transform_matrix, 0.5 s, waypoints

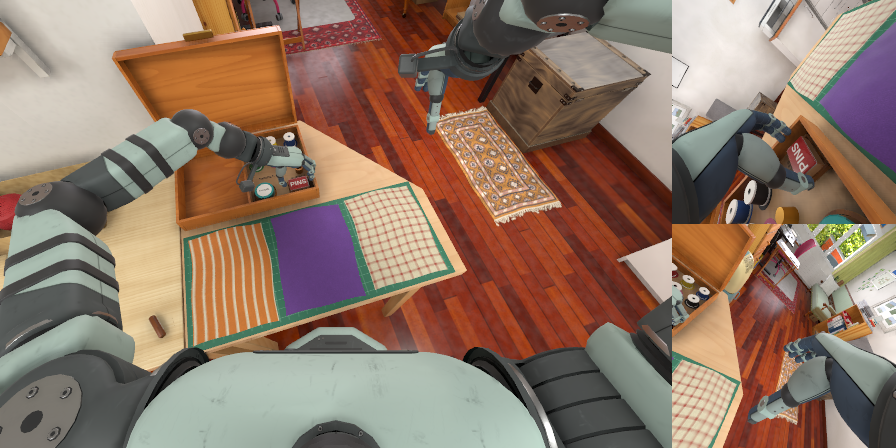R 489 -145 1067, 0 0 -100, 100 0 0, 81, tips 13 -10 103, 18 89 104, 3 90 105, -11 90 102. L 545 94 802, 4 -17 -98, -29 94 -17, 57, tips 11 2 104, 21 -68 105, 6 -67 105, -9 -36 47. Base. Head 0 62. Camera 119 0 1364, 47 0 -89, 0 -100 0
right matrix: 0.000 1.000 -0.002 0.489 1.000 0.000 0.000 -0.145 0.000 -0.002 -1.000 1.067; gripper: 0.081; thumb: 0.013 -0.010 0.103; index: 0.018 0.089 0.104; middle: 0.003 0.090 0.105; ring: -0.011 0.090 0.102
left matrix: -0.956 -0.291 0.042 0.545 -0.293 0.941 -0.168 0.094 0.009 -0.173 -0.985 0.802; gripper: 0.057; thumb: 0.011 0.002 0.104; index: 0.021 -0.068 0.105; middle: 0.006 -0.067 0.105; ring: -0.009 -0.036 0.047
base: 0.000 0.000 0.000
head: -0.001 1.084

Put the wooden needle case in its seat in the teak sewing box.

right matrix: 0.000 1.000 0.000 0.489 1.000 0.000 0.001 -0.145 0.001 0.000 -1.000 1.067
left matrix: -0.956 -0.291 0.042 0.546 -0.293 0.941 -0.169 0.093 0.009 -0.174 -0.985 0.829; gripper: 0.055; thumb: 0.011 0.000 0.104; middle: 0.005 -0.068 0.105
